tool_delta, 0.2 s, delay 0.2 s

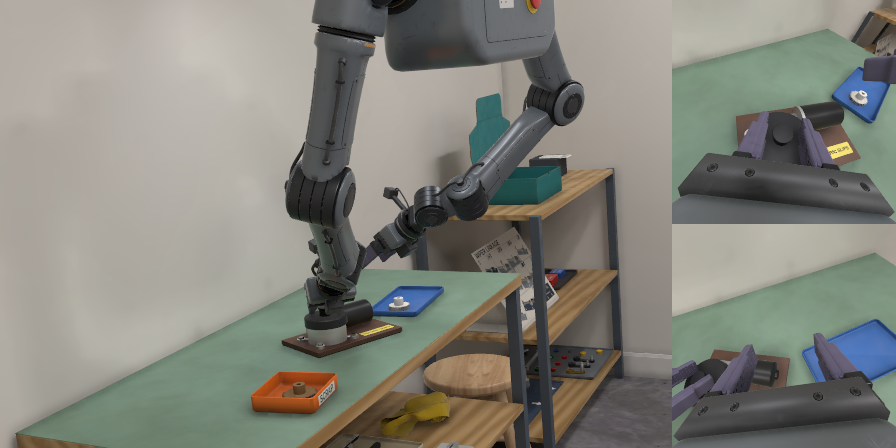R 33 467 2090, -63 58 51, 63 0 78, 80. L -78 526 1959, -19 52 83, 97 0 23, 43. Base. Camera 614, -2 18 98, 100 10 0

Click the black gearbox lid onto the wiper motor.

R500500500 L504500492500500500501 B500500500
